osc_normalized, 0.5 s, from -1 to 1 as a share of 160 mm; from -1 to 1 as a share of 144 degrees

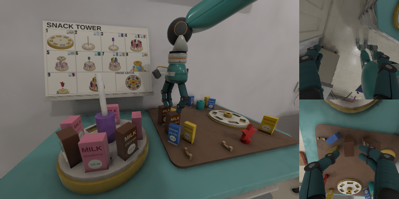R 416 -321 126, 0 1 -100, 98 -21 0, 46, tips 0 -32 145, 12 31 146, -12 31 146. L 312 325 323, 0 0 -100, 0 -100 0, 126, tips 0 75 145, 12 -74 147, -12 -74 147. Base. Head -35 18. Camera 184 -53 263, 78 -54 -31, -57 -82 0

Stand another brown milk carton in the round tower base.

[-0.003, -0.013, -0.162, 0.000, 0.000, -0.003, 0.35, 0.000, 0.015, 0.002, 0.000, -0.010, -0.002, 0.000, -0.019, -0.002, 0.000, 0.000, 0.000, 0.000, 0.000, 0.000, -1.00, 0.000, 0.000, 0.000, 0.000, 0.000, 0.000, 0.000, 0.000, 0.000, 0.000, 0.000, 0.000, 0.000, 0.000]
